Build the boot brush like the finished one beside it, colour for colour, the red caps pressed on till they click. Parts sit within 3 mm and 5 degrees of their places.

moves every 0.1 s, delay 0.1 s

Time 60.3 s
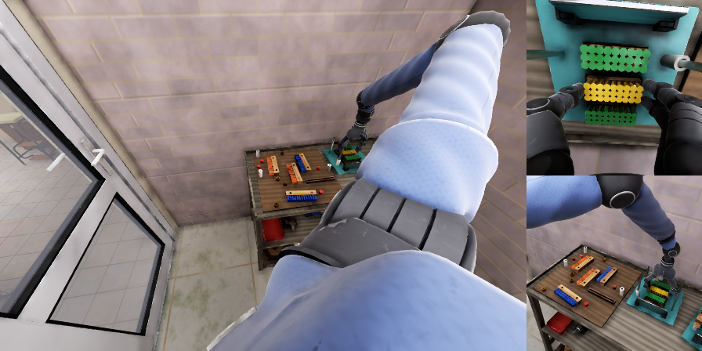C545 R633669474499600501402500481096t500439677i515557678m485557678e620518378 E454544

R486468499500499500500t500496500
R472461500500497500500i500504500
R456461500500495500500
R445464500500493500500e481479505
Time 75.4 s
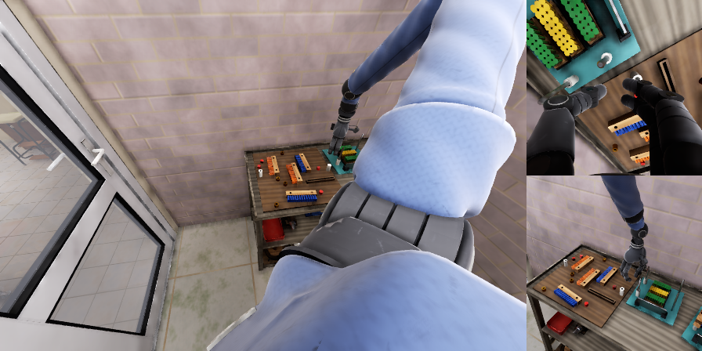C545 R597656453500600502461501408025t500475677i515523677m485523678e605486373 E454544

R493513478499498500500e502508504
R496507487e500507505
R498503493e501507504
Re502507503
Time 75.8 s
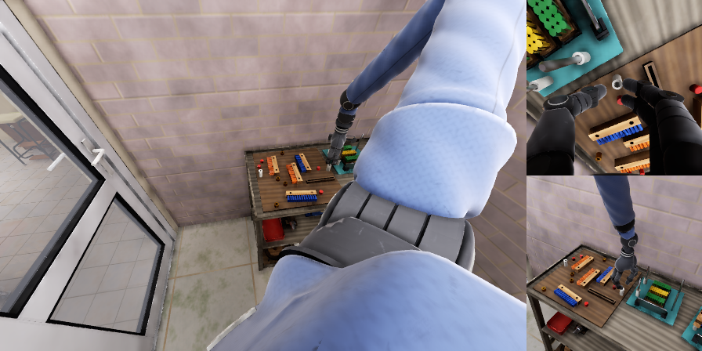C545 R595661445500600501464501407025t500475677i515523677m485523678e606487374 E454544

hold
hold
R500504499
R501510499
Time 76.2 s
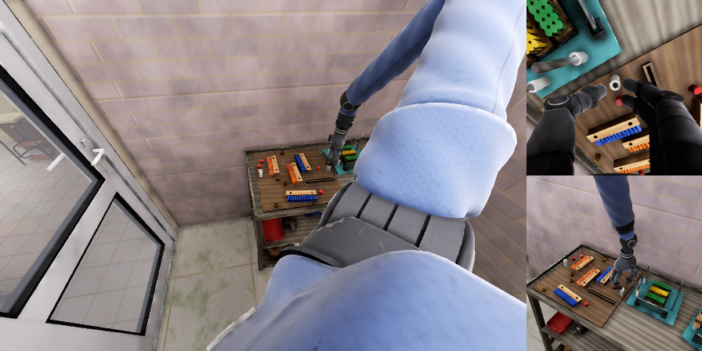C545 R595661445500600501464501407025t500475677i515523677m485523678e606487373 E454544

R501515499
R501516499
R500512499
R500508498
